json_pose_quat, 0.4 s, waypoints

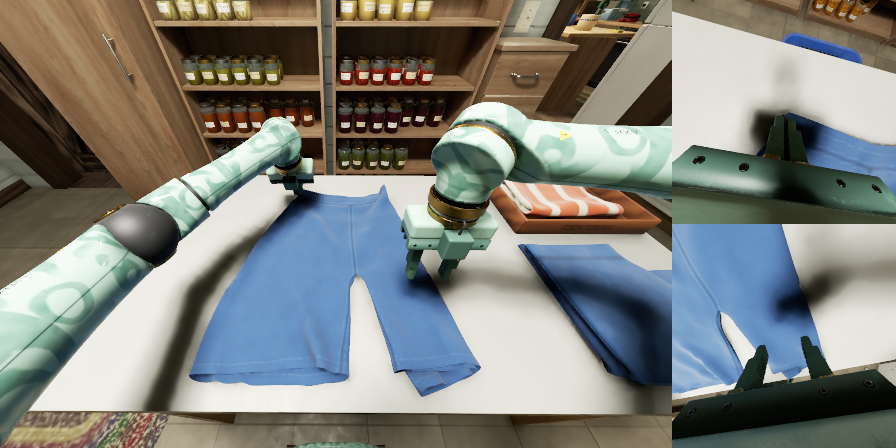R 409 -155 105, -11 0 -99, -1 -100 0, 47. L 729 110 32, 40 -2 -92, -1 -100 2, 3. Base. Head 0 46. Camera 201 0 432, 70 0 -72, 0 -100 0
{"right": {"position": [0.409, -0.155, 0.105], "rotation": [0.001, -0.999, 0.007, 0.053], "gripper": 0.047}, "left": {"position": [0.729, 0.110, 0.032], "rotation": [0.008, 0.979, -0.002, 0.204], "gripper": 0.003}, "base": [0.000, 0.000, 0.000], "head": [-0.001, 0.799]}

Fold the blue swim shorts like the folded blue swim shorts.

{"right": {"position": [0.328, -0.143, 0.088], "rotation": [0.000, -0.990, 0.007, 0.138]}, "left": {"gripper": 0.000}}
